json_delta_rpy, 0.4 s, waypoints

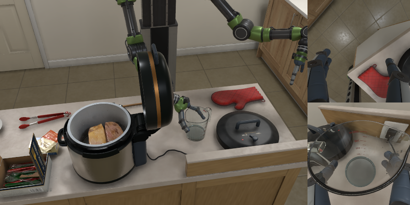R 711 64 89, 68 50 -54, 58 -81 -1, 110, tips 0 -61 146, 12 69 146, -12 65 147. L 523 676 174, 5 5 -100, 72 -70 0, 126, tips 0 75 145, 12 -74 147, -12 -74 147. Camera 1781 -280 1179, -75 9 -65, 14 99 -2

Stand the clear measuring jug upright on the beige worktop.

{"right": {"position": {"x": -0.7, "y": 0.1, "z": -9.2}, "grip": 0.76, "thumb": {"thumb_x": 0.0, "thumb_y": 37.1, "thumb_z": -0.7}, "index": {"index_x": 0.0, "index_y": -26.2, "index_z": 4.7}, "middle": {"middle_x": 0.0, "middle_y": -39.9, "middle_z": 1.0}}, "left": {"rotation": {"roll": 0.1, "pitch": 0.0, "yaw": 0.0}}}
